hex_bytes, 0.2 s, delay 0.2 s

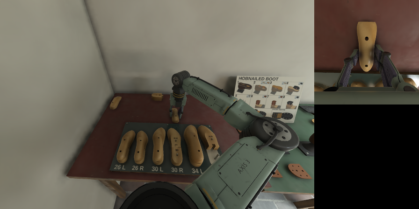R 116 491 475, 0 100 0, 100 0 -2, 42. Base. Camera 1351, 0 65 76, 100 0 0

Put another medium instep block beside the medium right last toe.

800800772800800800BB7800800800
